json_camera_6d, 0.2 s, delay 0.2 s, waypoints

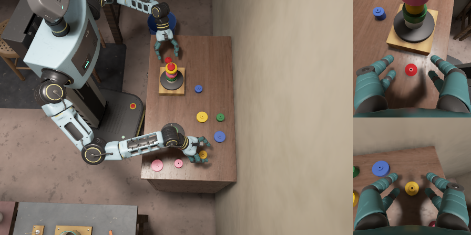R 123 159 1279, 68 36 64, -18 93 -33, 55, tips 19 -36 131, 19 36 131, -19 36 131, -19 -35 131. L -47 -327 1456, 13 83 55, -98 20 -6, 72, tips 19 44 131, 19 -44 131, -19 -44 131, -19 44 131. Base. Camera 1332, -1 -33 -94
{"right": {"position": [0.123, 0.159, 1.279], "rotation": [0.715, -0.110, -0.690, -0.177, 0.927, -0.331], "gripper": 0.055, "thumb": [0.019, -0.036, 0.131], "index": [0.019, 0.036, 0.131], "middle": [-0.019, 0.036, 0.131], "ring": [-0.019, -0.035, 0.131]}, "left": {"position": [-0.047, -0.327, 1.456], "rotation": [0.160, 0.527, -0.835, -0.978, 0.199, -0.062], "gripper": 0.072, "thumb": [0.019, 0.044, 0.131], "index": [0.019, -0.044, 0.131], "middle": [-0.019, -0.044, 0.131], "ring": [-0.019, 0.044, 0.131]}, "base": [0.000, 0.000, 0.000]}

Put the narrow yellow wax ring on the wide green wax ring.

{"right": {"position": [0.125, 0.159, 1.281], "rotation": [0.715, -0.110, -0.690, -0.177, 0.927, -0.331], "gripper": 0.055, "thumb": [0.019, -0.036, 0.131], "index": [0.019, 0.036, 0.131], "middle": [-0.019, 0.036, 0.131], "ring": [-0.019, -0.036, 0.131]}, "left": {"position": [-0.047, -0.327, 1.459], "rotation": [0.162, 0.530, -0.832, -0.977, 0.202, -0.062], "gripper": 0.071, "thumb": [0.019, 0.044, 0.131], "index": [0.019, -0.045, 0.131], "middle": [-0.019, -0.044, 0.131], "ring": [-0.019, 0.045, 0.131]}, "base": [0.000, 0.000, 0.000]}
